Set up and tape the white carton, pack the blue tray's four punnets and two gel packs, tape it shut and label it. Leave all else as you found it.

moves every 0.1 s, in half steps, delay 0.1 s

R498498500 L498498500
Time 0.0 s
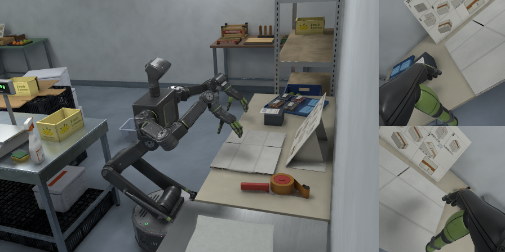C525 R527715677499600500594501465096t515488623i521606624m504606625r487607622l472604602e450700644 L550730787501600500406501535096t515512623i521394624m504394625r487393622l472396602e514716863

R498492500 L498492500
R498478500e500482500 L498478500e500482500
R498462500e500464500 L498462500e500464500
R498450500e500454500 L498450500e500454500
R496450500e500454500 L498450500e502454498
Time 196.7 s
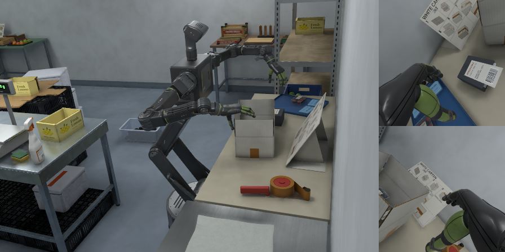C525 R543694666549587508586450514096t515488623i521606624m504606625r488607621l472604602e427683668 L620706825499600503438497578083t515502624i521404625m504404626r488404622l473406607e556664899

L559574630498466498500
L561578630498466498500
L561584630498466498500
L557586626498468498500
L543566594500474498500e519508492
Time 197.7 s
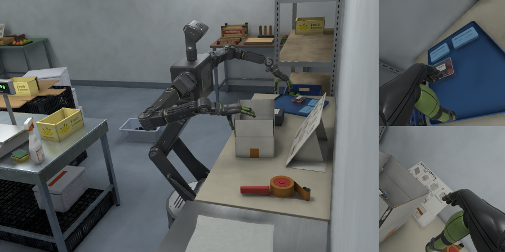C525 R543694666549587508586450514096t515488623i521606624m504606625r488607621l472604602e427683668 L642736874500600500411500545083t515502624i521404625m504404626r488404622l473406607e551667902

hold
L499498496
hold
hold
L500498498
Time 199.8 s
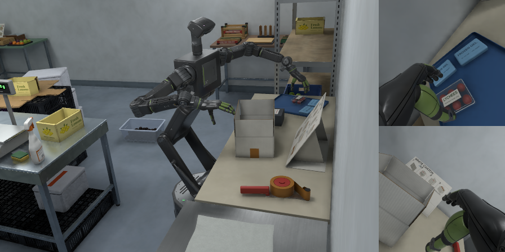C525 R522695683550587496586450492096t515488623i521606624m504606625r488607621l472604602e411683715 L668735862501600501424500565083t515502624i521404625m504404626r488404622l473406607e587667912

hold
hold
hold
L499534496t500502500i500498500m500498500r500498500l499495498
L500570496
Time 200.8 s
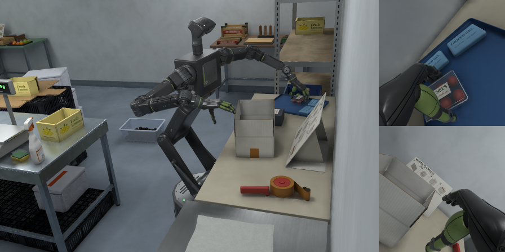C525 R523694685550587496586450493096t515488623i521606624m504606625r488607621l472604602e411683715 L669753862500600500424500565088t515505624i521402625m504402626r488401622l472401605e590672908

hold
hold
hold
Lt500495500i500505500m500505500r500504500l501504502
hold
Lt500495500i500505500r500504500l500504502
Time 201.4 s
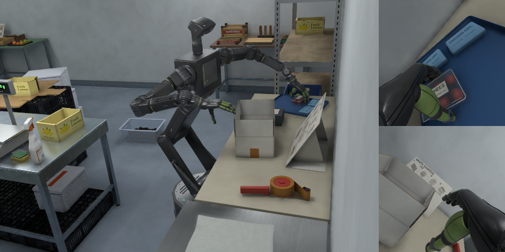C525 R523694685550587496586450493096t515488623i521606624m504606625r488607621l472604602e411683715 L669754862500600500424500565082t515502624i521405626m504405626r488403622l472403606e590673907

Lt500495500i500505500m500505500r500504500l500504502
Lt500495500i500505500m500505500r500504500l500504502
Lt500498500i500505500m500505500r500504500l500504501
Lt500501500i499500500m500505500r500504500l500504501
Lt500493500i500502500m500501499r500507500l500499500
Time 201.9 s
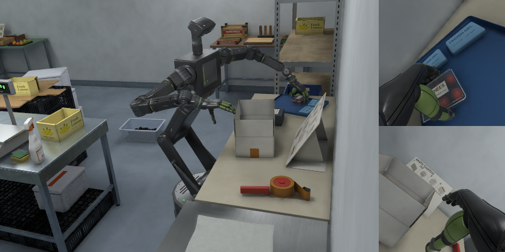C525 R523694685550587496586450493096t515488623i521606624m504606625r488607621l472604602e411683715 L669754862500600500424500565072t515498624i521412625m504411626r488409622l473410609e590673907

Lt500485500i500505500m500501499l500499500
Lt500479500i500509500m500503500
L500480500m500505500r500502500l500501500
L500450500t499481500i500510500m500507500
L500426498t499481499i500511500r500503500
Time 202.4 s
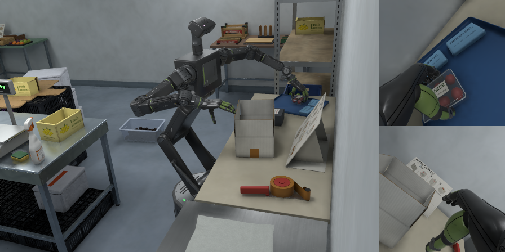C525 R523694685550587496586450493096t515488623i521606624m504606625r488607621l472604602e411683715 L669752862500600500424500565069t516496624i521412625m504412625r488413622l473411609e590672908

L495420495l500501500
L484420480500504500500
L473420456500508500500
L456420428500514500500
L441420406500518500500
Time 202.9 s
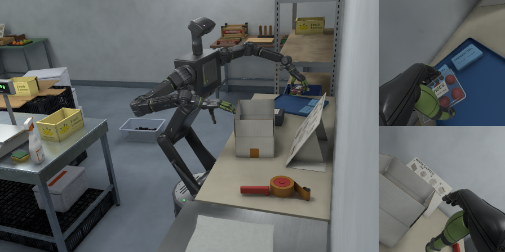C525 R523694685550587496586450493096t515488623i521606624m504606625r488607621l472604602e411683715 L665731855501600500427500568069t516496624i521412625m504412625r487413622l473412609e586666912

L429420387500522502500
L419420371500524502500
L414422363500526500500e537492462
L411426356500528500500e547490447
L411428356500528502500e555488430
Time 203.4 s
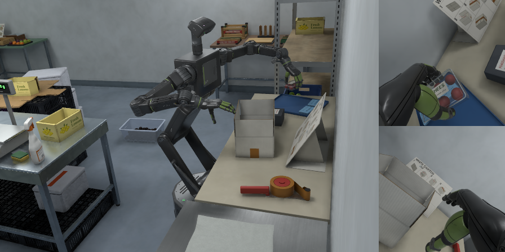C525 R523694685550587496586450493096t515488623i521606624m504606625r488607621l472604602e411683715 L644709822501600500443500582069t516496624i521412625m504412625r487413622l473412609e590665908

L412432362500528502500e557488416
L419432369500526500500e552482408
L422434378500524500500e546478403
L424438382500524500500e539474396
L424444382498524500500e530470387
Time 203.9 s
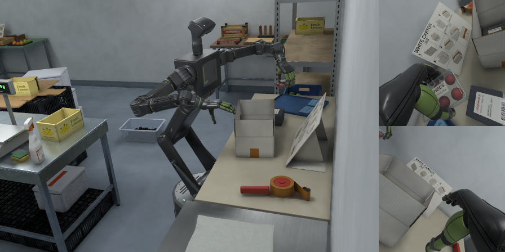C525 R523694684550587496586450493096t515488623i521606624m504606625r488607621l472604602e411683715 L622692785501600501465500594069t516496624i521412625m504412625r487413622l473412609e605660885

L426460382498522502500
L424478384500522502500
L422490382498524500500
L424498380498524500500
L424502380498524500500e481492373
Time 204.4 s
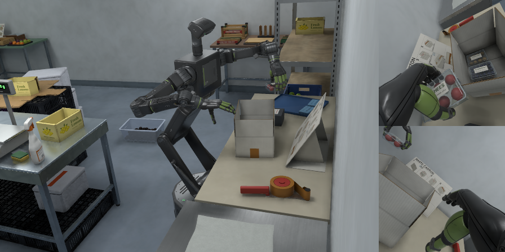C525 R523694684550587496586450493096t515488623i521606624m504606625r488607621l472604602e411684715 L601685752500600501487499599069t516496624i521412625m504412625r487413622l473412609e610655852

L422502380498524500500e469488373
L420506377498524500500
L420510377498524500500
L420512377498524500500
L419518375498526500500e408498376
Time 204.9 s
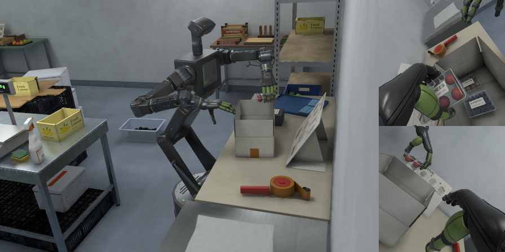C525 R523695684550587496586450493096t515488623i521606624m504606625r488607621l472604602e411683715 L580687717500600501510499600069t516496624i521412625m504412625r487413622l473412609e600654817

L439516406496520500500e420482410
L473504456
hold
L507496507
Lt498481499i499510500r501503500l500501500
